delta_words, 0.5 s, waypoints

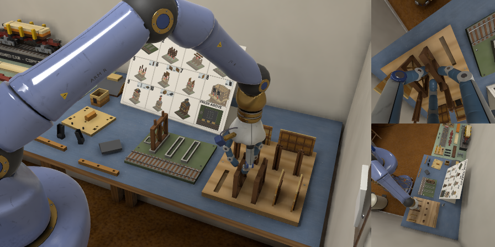R 160 652 778, 0 100 1, -10 -1 100, 24, tips 0 -20 147, 17 10 147, -18 10 147. Base. Camera 733, 1 56 83, 100 -1 0

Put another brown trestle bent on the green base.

R right 0 close 22t500509501i497498499m503497500 B500500500
